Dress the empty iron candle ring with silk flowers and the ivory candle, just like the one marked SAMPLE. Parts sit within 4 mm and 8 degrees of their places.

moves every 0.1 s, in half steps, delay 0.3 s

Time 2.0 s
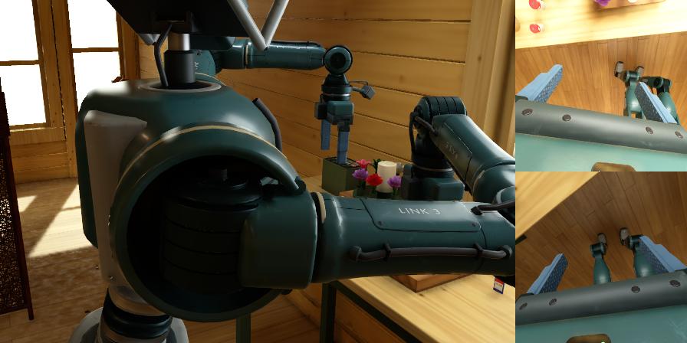C517 R567591438500600500517500401110e567552363 L543579532499600500517500402110e469522540

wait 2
B501502501
B501505503
B502507504
B502509505
B503510506
B504513507
B504515509
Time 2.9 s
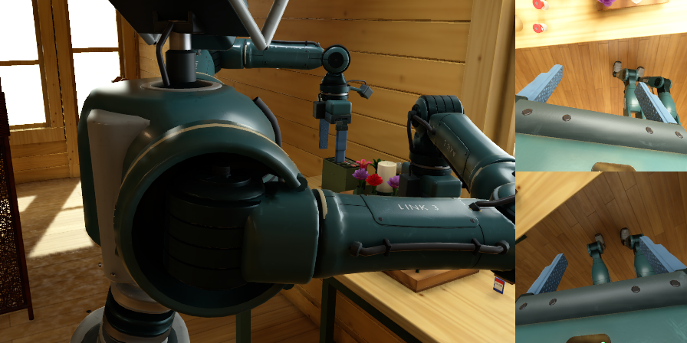C517 R567591441500600500518500402110e567552366 L542579535499600500518500402110e468522542

B505517510
B505519511
B506520512
B506522513
B507524514
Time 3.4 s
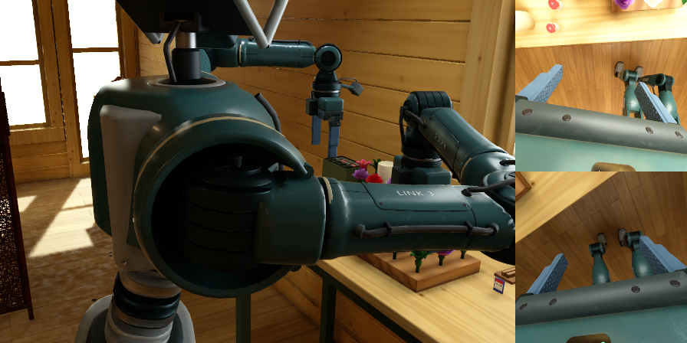C517 R567591451500600500521500402110e569552377 L540579544499600500521500402110e465522549

B507526515
B507528516
B508529517
B508531518
B508532518
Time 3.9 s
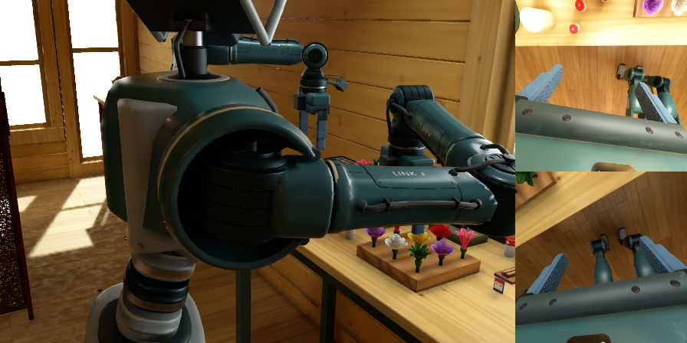C517 R565591471500600500526500403110e572552395 L533579563499600500526500404110e459522562

B509533519
B510534520
B510535520
B510537521
B509538522
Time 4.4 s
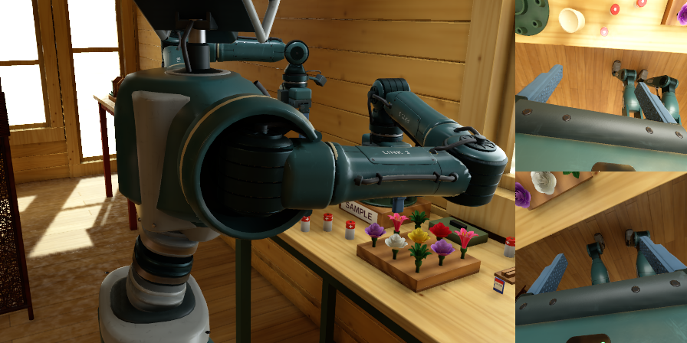C517 R562591496500600500533500406110e574552420 L523579585500600500533500406110e450522579

B510538522
B510538522
B510539523
B510540523
B511540523
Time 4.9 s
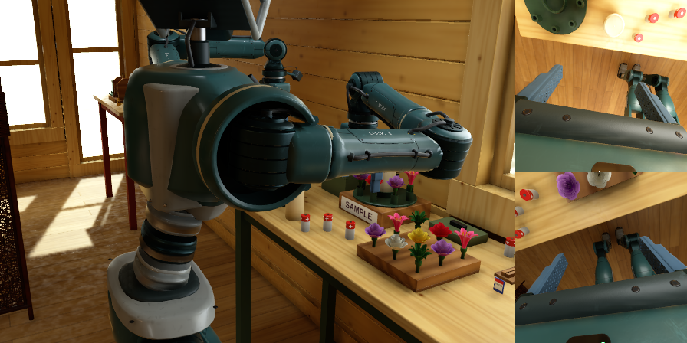C517 R556591524500600500540500409110e574552449 L510579610500600500541500409110e437522598

B511540523
B511540523
B511541524
B511541524
B510540523
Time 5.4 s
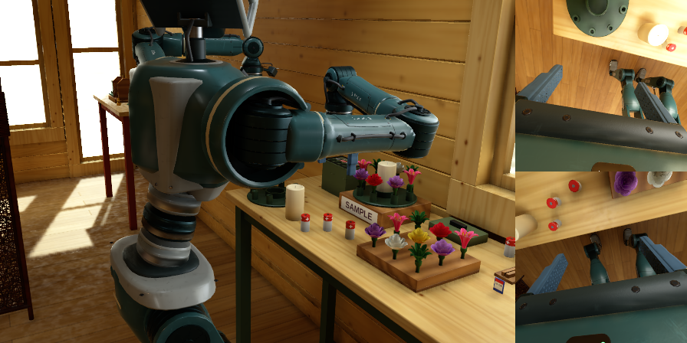C517 R547591554500600500548500413110e571552481 L494579636500600500549500413110e422522617

B510539523
B510539523
B511539522
B510538522
B510537521
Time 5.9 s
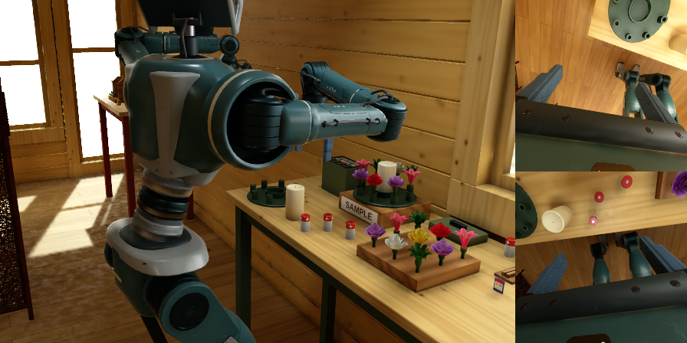C517 R535591583500600500556500417110e566552513 L475579660500600500556500417110e405522635

B510536521
B509535520
B509534520
B509533519
B509531518
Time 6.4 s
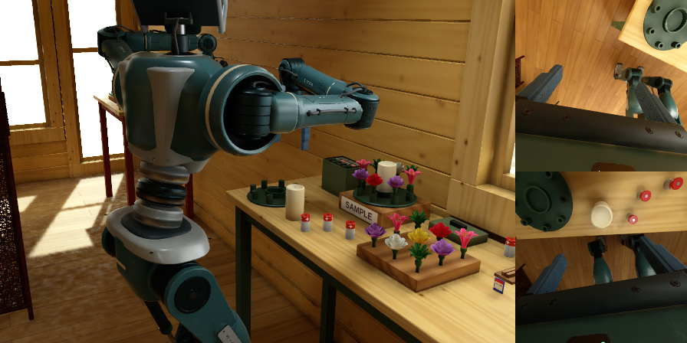C517 R522591610500600500563500422110e558552542 L455579681500600500563500422110e388522650

B508530517
B507528516
B507527516
B507525515
B507524514
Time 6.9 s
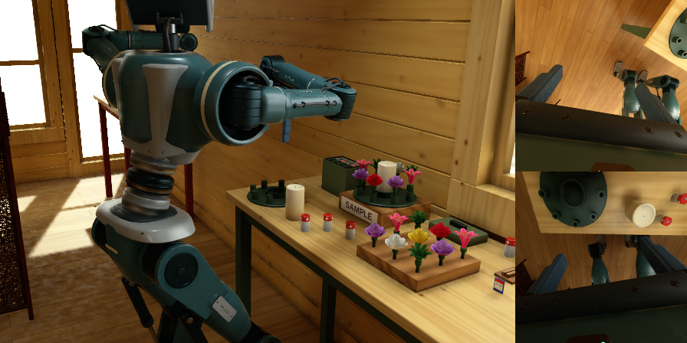C517 R510591629500600500568500426110e550552567 L439579696500600499568500427110e372522662

B506522512
B505520511
B505518511
B505516510
B504514508
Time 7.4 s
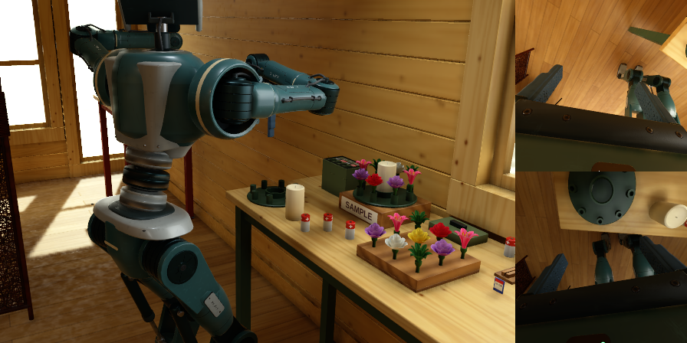C517 R499591645500600500572500430110e542552585 L424579708500600499572500430110e360522671

B503512507
B503510506
B502508504
B501506503
B501504502
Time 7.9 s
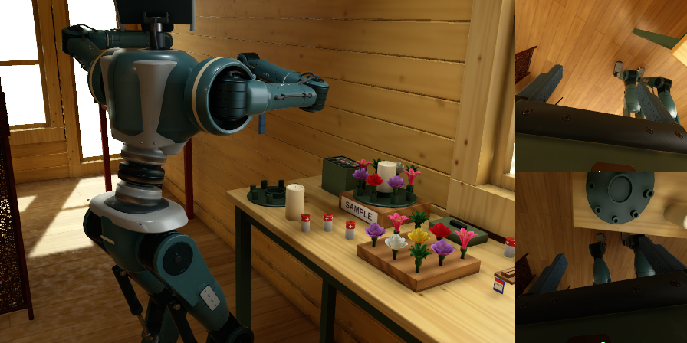C517 R491591655500600500574500433110e537552596 L414579715500600499574500433110e351522675

hold
hold
hold
hold
hold
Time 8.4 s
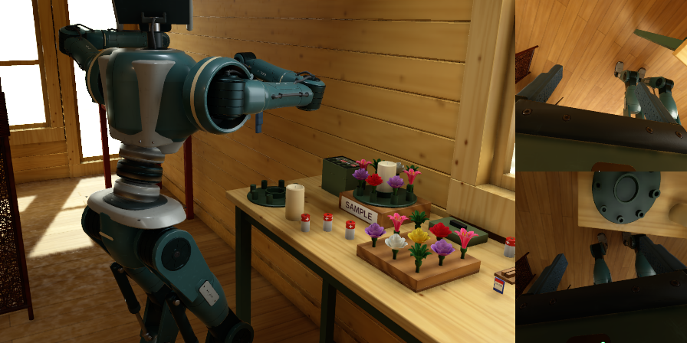C517 R489591658500600500575500433110e535552600 L412579717500600499575500434110e349522677

hold
R516502485501504499460e516486485
R536504468500510497460e536480463
R554506452502516496461e546488449
R565508440502518496500
R572510434500520494500
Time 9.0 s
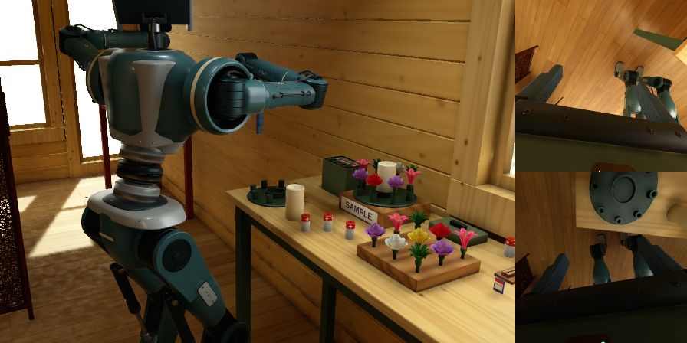C517 R492592656501600500573499432100e537551598 L412579717500600499575500434110e349522677

R575508431500522494500
R578510428500522494500
R577510430500522494500
R577510430502522493500
R577508430502520493500
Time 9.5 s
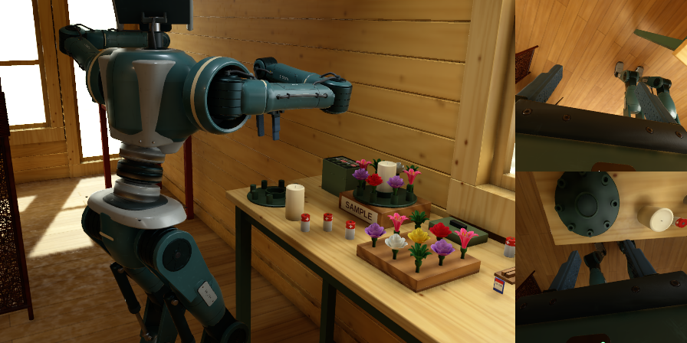C517 R510594639506600501559498419065e550550580 L412579717500600499575500434110e349522677

R577508430500520494500
R578510431500522494500
R579510430499522493500
R578508428501522492500
R577510430502522493500
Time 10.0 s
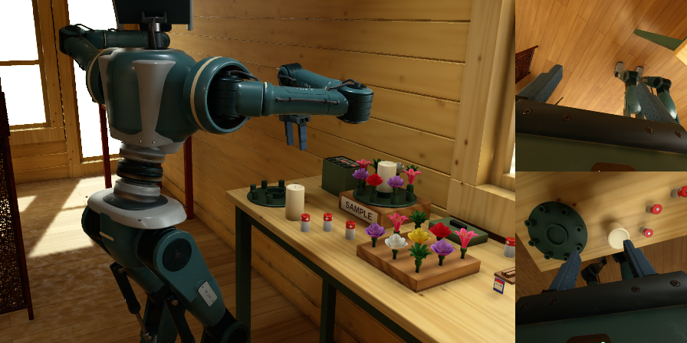C517 R532596620512599501542496409065e558551554 L412579717500600499575500434110e349522677

R577510430500522494500
R578508428500522494500
R577508430502522493500
R578510428502522493500
R578510428502520493500
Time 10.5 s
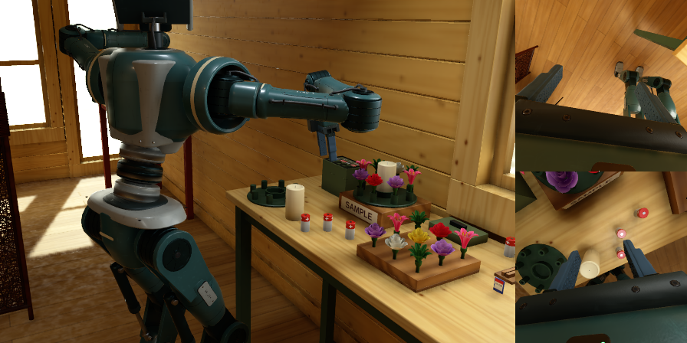C517 R553599601518598499521495402065e557551529 L412579717500600499575500434110e349522677

R577508430502520493500
R577508430502522493500
R577508430502522493500
R577510430500522494500
R578508428500522494500
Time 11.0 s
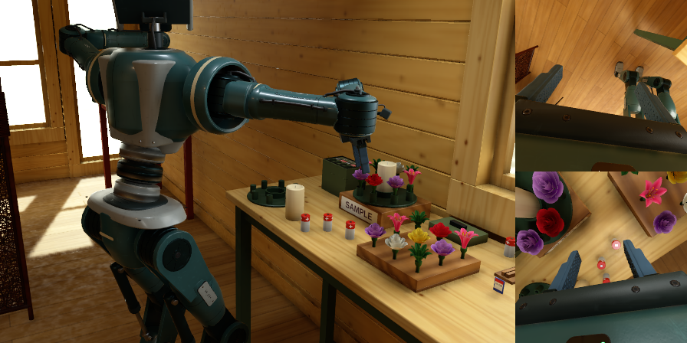C517 R575602581523597497501497400065e551549509 L412579717500600499575500434110e349522677

R575508428501522492500
R569508433501520492500
R563508442502518493500
R547506456502512496500
R530502471500508497500
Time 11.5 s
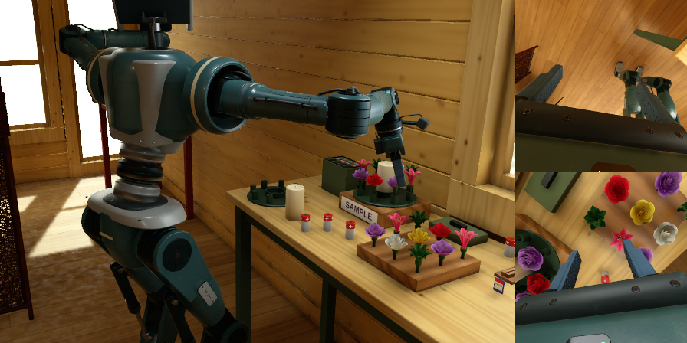C517 R596604562528596493480499402065e545548499 L412579717500600499575500434110e349522677

R516500485
hold
R500500500500502500500
hold
hold
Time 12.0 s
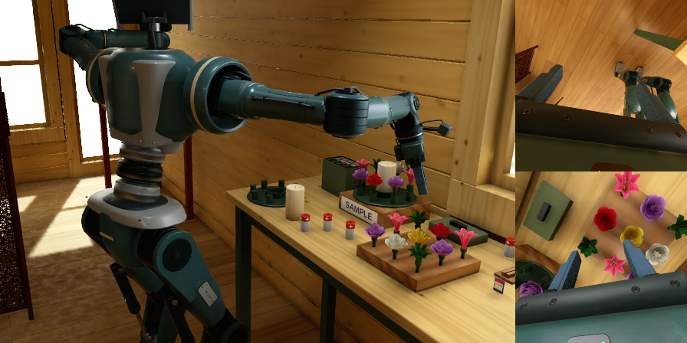C517 R605605553530595491472500404065e544547497 L412579717500600499575500434110e349522677

R509520492
R519542483
R524558476
R528564475
R530566476
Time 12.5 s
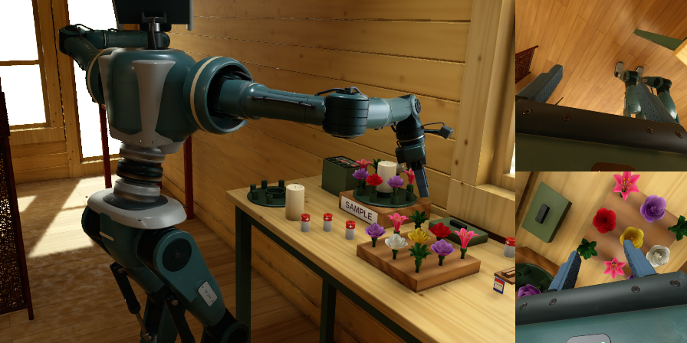C517 R607608552529595491471500404065e544547498 L412579717500600499575500434110e349522677

R531564481
R531558486
R532550491
R524542494
R514534495
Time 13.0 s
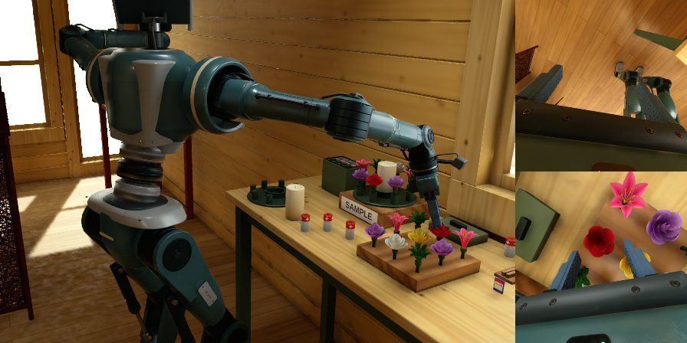C517 R614624546529595491471500404065e546550500 L412579717500600499575500434110e349522677

R506520498
hold
hold
hold
R500500500499500499497
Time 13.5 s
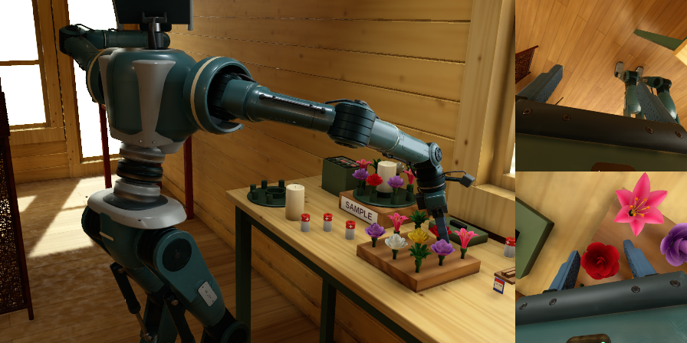C517 R619635545529595491471500404065e548554505 L412579717500600499575500434110e349522677

R500500500499500499496
R499500499500500500500
R500500500501500501497
hold
R500500500500500500497
hold
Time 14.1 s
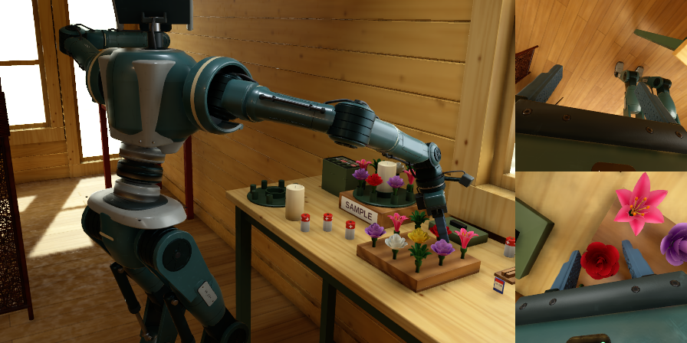C517 R619635545530595491471500404061e548554505 L412579717500600499575500434110e349522677

R500500500500500500497
R500500500
R500500500500500500497
hold
hold
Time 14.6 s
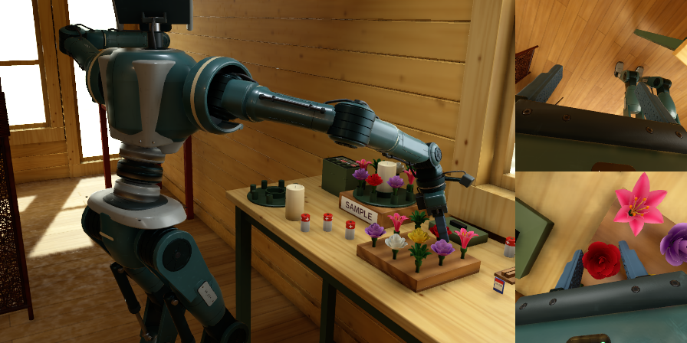C517 R619635545529595491471500404052e548554505 L412579717500600499575500434110e349522677

R500488500
R500466500
R497444503
R493430507
R482422516
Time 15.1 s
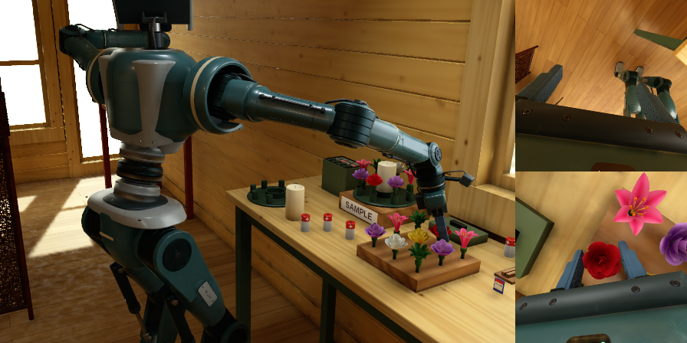C517 R619635545529595491471500404051e548554505 L412579717500600499575500434110e349522677

R466418530
R451422544
R440434553
R431446561
R425460566
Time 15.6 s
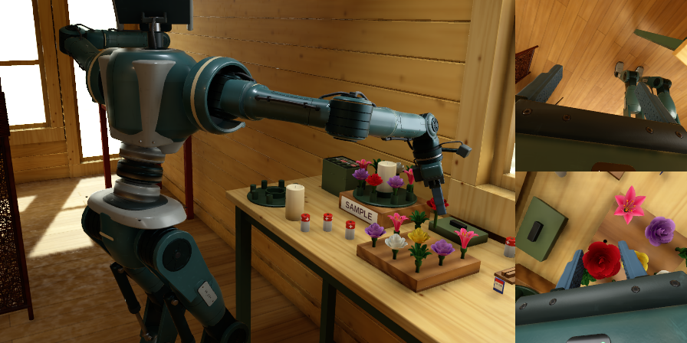C517 R616617547530595491471500404051e546549500 L412579717500600499575500434110e349522677

R422472569
R421478570e516498524 Le499500499
R419486569
R419492572
R418500570
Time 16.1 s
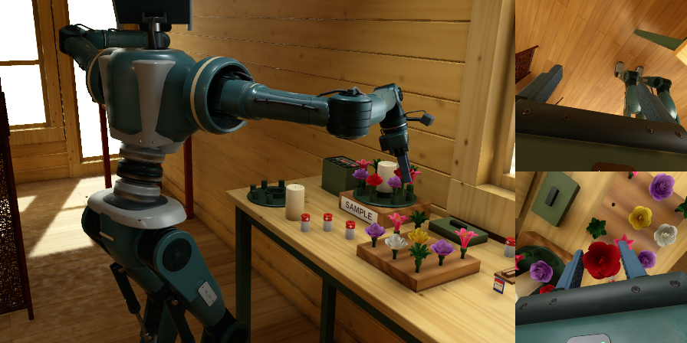C517 R596601565530595491471500404051e546548501 L412579717500600499575500434110e349522677

R418502570
R416506571
R419510572
R421512570
R419516569
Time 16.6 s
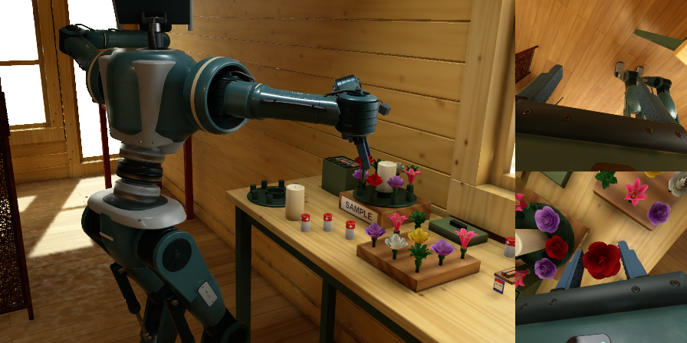C517 R573598583530595491471500404051e552550513 L412579717500600500575500434110e349522677

R419518569e514514592
R419520572e510504598
R421522570501500501500e504484601
R421524567e495484603
R421526567e490488600
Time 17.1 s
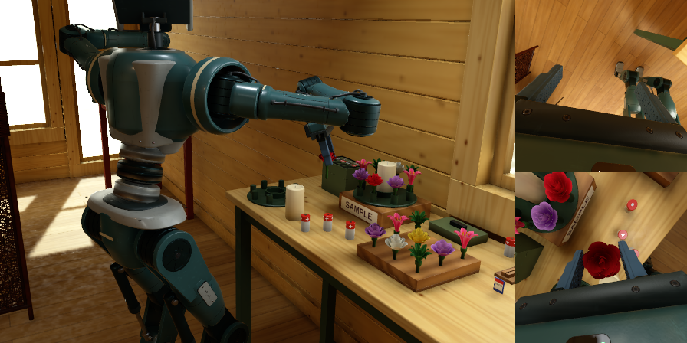C517 R553602600530595491471500404051e558555536 L412579717500600500575500434110e349522677

R422528569e479496604
R424530568e473504599
R422532566e463516597
R422534566e455526594
R424534565
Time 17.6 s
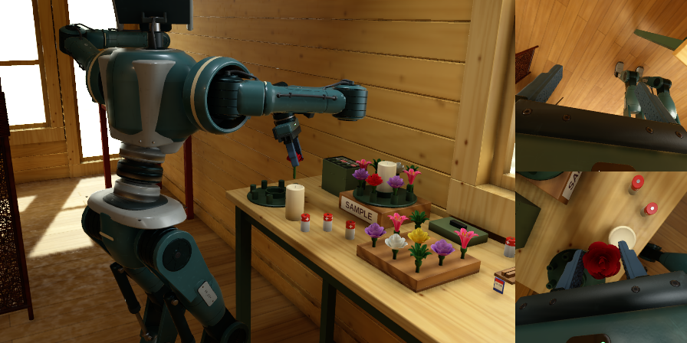C517 R529609621530595491471500404051e556552564 L412579717500600500575500434110e349522677

R428534561
R439532554
R455530540
R475528523
R488522511
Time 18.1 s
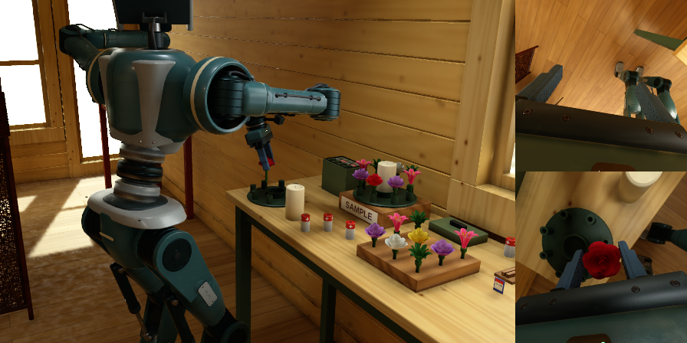C517 R508618639530595491471500404051e543558589 L412579717500600500575500434110e349522677

R496510504
R499502501
hold
hold
R500508497496500501500
